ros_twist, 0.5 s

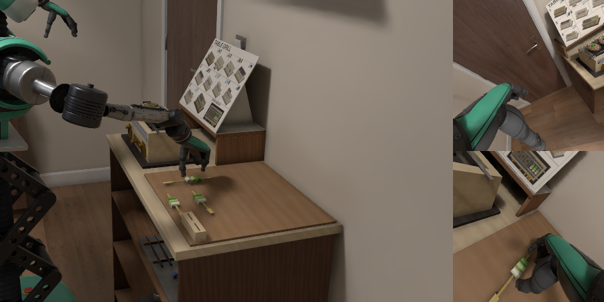R 529 -347 870, 0 0 -100, 99 13 0, 41, tips 15 8 125, 15 85 126, 6 44 74, -10 40 66, -21 39 60. L 364 497 1189, 0 0 -100, -100 0 0, 96, tips 15 12 123, 21 -106 124, 4 -106 125, -13 -107 122, -28 -104 102. Base. Camera -258 -1741 1525, 51 79 -34, 85 -53 5

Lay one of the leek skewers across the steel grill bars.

right_twist: {linear: {x: 0.001, y: 0.001, z: -0.040}, angular: {x: 0.00, y: 0.01, z: 0.00}}
right_gripper: {position: 0.042}
right_thumb: {thumb_x: 0.000, thumb_y: 0.000, thumb_z: 0.000}
right_index: {index_x: 0.000, index_y: 0.000, index_z: 0.000}
right_middle: {middle_x: 0.000, middle_y: 0.000, middle_z: 0.000}
right_ring: {ring_x: 0.000, ring_y: 0.000, ring_z: 0.000}
right_little: {little_x: 0.000, little_y: 0.000, little_z: 0.000}
left_twist: {linear: {x: 0.000, y: 0.000, z: 0.000}, angular: {x: 0.00, y: 0.00, z: 0.00}}
left_gripper: {position: 0.096}
left_thumb: {thumb_x: 0.000, thumb_y: 0.000, thumb_z: 0.000}
left_index: {index_x: 0.000, index_y: 0.000, index_z: 0.000}
left_middle: {middle_x: 0.000, middle_y: 0.000, middle_z: 0.000}
left_ring: {ring_x: 0.000, ring_y: 0.000, ring_z: 0.000}
left_little: {little_x: 0.000, little_y: 0.000, little_z: 0.000}
cmd_vel: {linear: {x: 0.000, y: 0.000}, angular: {z: 0.000}}
